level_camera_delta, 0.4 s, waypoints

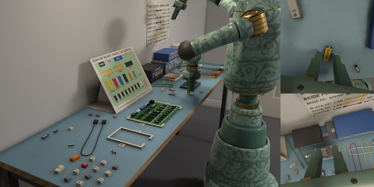R 231 158 1954, -36 91 21, 48 -1 88, 22. L 301 542 1544, 0 100 1, 72 0 69, 25. Base. Camera 574, 0 34 94, 100 0 0

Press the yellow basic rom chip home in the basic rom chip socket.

R500500500500500500499 L500513500500501500500 B500500500
